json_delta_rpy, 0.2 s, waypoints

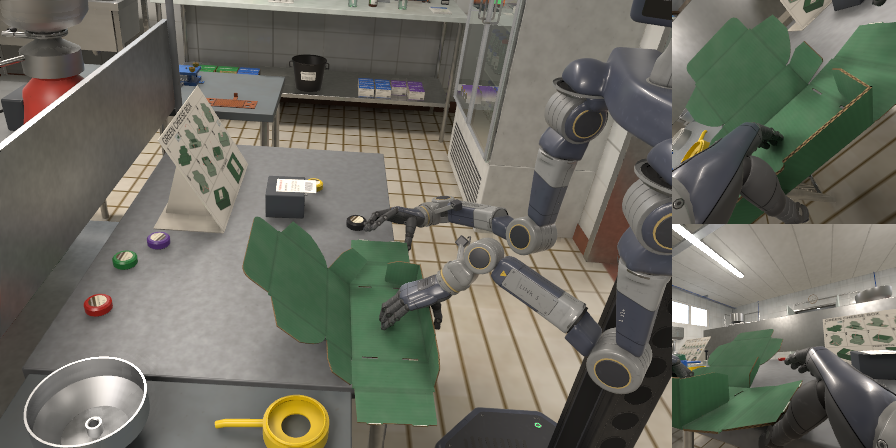R 443 -252 44, 41 81 -43, 77 -5 63, 96, tips 15 -12 123, 21 105 124, 4 106 125, -13 107 121, -28 103 103. L 402 26 16, 1 0 -100, -100 8 -1, 96, tips 16 8 123, 21 -105 124, 4 -106 125, -13 -107 122, -28 -104 102. Base. Camera 588 966 840, 0 -85 -53, -100 -3 6

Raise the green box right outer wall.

{"right": {"position": {"x": 5.0, "y": 4.0, "z": 29.5}, "rotation": {"roll": 1.3, "pitch": 4.4, "yaw": -3.5}, "thumb": {"thumb_x": 0.3, "thumb_y": 0.2, "thumb_z": 0.1}, "index": {"index_x": 0.8, "index_y": -0.4, "index_z": 0.1}, "middle": {"middle_x": 0.0, "middle_y": 0.5, "middle_z": -0.2}, "ring": {"ring_x": 0.0, "ring_y": 0.2, "ring_z": 0.0}, "little": {"little_x": -0.2, "little_y": 1.6, "little_z": -0.4}}, "left": {"position": {"x": -5.9, "y": -0.4, "z": -14.3}, "rotation": {"roll": 0.0, "pitch": 3.9, "yaw": -0.4}, "grip": 0.87, "thumb": {"thumb_x": 0.0, "thumb_y": -0.3, "thumb_z": 0.1}, "index": {"index_x": -0.1, "index_y": -0.2, "index_z": 0.3}, "middle": {"middle_x": 2.7, "middle_y": 12.3, "middle_z": 3.0}}}
